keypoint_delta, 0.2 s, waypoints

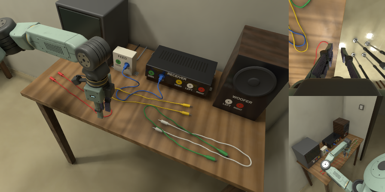R -113 573 430, 0 100 0, -28 0 -96, 24. Base. Camera 1447, 5 75 66, 100 -6 0

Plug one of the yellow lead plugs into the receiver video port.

R500500500500500501500500501 B502494502
